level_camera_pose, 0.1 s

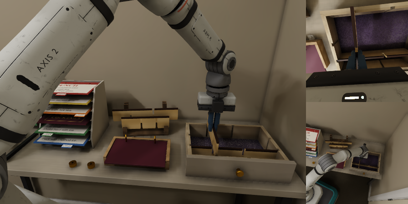R 196 347 582, 0 100 0, 99 0 -12, 5. Camera 459, -1 39 92, 100 2 0
R549587395500600500599500488005

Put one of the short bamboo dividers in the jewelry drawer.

R549590396500600500599500488005
